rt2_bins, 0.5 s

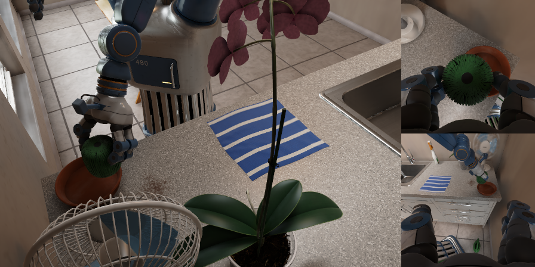R 369 -119 1199, 56 70 -44, 75 -65 -9, 115, tips 0 -72 116, 15 70 117, -15 70 117. L 673 117 1028, 59 -8 -80, -15 -99 0, 63, tips 0 44 116, 15 -42 117, -15 -42 117. Camera 1030 465 1505, -67 -24 -71, -29 96 -5

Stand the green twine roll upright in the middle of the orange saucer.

0 128 128 128 128 128 128 0 128 128 128 128 128 128 128 128 128 139 94 111 128 128 114 147 128 128 128 128 128 128 128 128 128
